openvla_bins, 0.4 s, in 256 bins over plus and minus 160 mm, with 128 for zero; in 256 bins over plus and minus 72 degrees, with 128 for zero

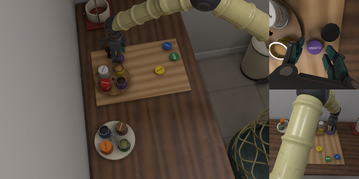R -84 -182 1597, 6 50 87, 18 -86 48, 64. Base. Camera 1341, -5 -50 -87

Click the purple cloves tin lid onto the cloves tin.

129 131 136 128 128 128 135 128 128 128
